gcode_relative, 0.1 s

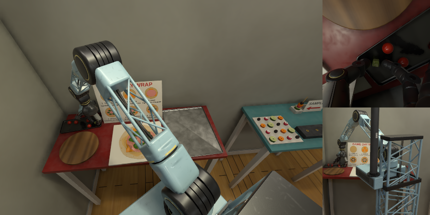R 820 120 28, -1 -1 -100, 88 47 -1, 25, tips 0 -26 176, 30 123 158, 0 23 178, -30 124 157. Base. Camera 5 154 840, 56 -43 -71, -60 -80 0

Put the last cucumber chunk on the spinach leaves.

G91 G1 X0.0 Y0.0 Z0.0 A0.0 B0.0 C0.0 S23.5
M100 (thumb) 0.0 2.0 0.0
